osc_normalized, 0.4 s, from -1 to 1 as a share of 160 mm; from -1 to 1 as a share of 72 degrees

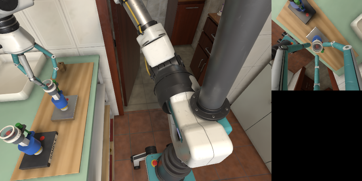R 528 -245 1075, 0 0 -100, 22 -97 0, 48, tips 0 -31 199, 27 14 199, -26 16 199. Base. Camera 236 169 1458, -7 -64 -77, -99 13 -1

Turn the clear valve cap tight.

[-0.205, 0.094, 0.344, 0.000, 0.000, 0.000, 0.03, 0.000, -0.097, 0.007, 0.077, 0.043, 0.007, -0.085, 0.044, 0.001, 0.000, 0.000, 0.000]
